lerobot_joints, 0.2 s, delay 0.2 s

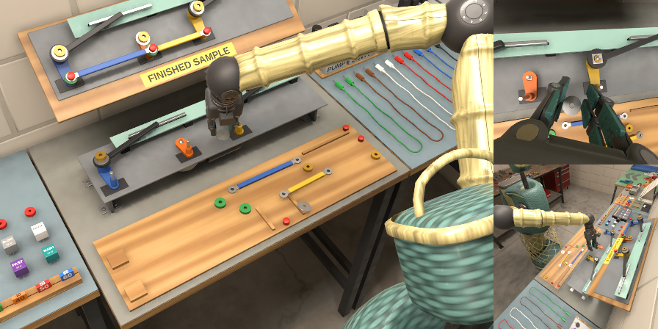R joints 130 33 51 106 -84 -69 92, 789 -167 152, 33 -18 -93, -47 -88 1, 32. Torso joints 544. Camera -17 416 1120, 51 -42 -75, -61 -79 3
{"j1.pos": 130.3, "j2.pos": 33.3, "j3.pos": 50.8, "j4.pos": 105.8, "j5.pos": -84.0, "j6.pos": -69.2, "j7.pos": 91.5, "grip.pos": 29, "t1.pos": 544.2}

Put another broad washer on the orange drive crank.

{"j1.pos": 125.3, "j2.pos": 25.1, "j3.pos": 53.5, "j4.pos": 95.3, "j5.pos": -82.6, "j6.pos": -68.2, "j7.pos": 88.3, "grip.pos": 24, "t1.pos": 544.5}
